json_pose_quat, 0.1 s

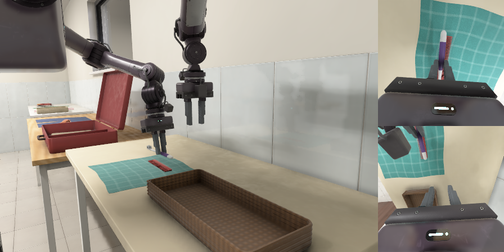R 502 -49 177, -1 0 -100, 100 1 -1, 34. L 442 97 56, 2 -21 -98, -100 -8 0, 13. Base. Camera 55 -784 302, 49 86 -16, 86 -50 -3
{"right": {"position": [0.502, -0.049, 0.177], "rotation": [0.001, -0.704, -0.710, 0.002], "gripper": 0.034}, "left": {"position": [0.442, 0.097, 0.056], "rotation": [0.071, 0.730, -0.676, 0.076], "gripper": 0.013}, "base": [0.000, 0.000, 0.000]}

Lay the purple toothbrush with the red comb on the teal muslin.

{"left": {"position": [0.434, 0.084, 0.041], "rotation": [0.074, 0.706, -0.701, 0.074], "gripper": 0.000}}
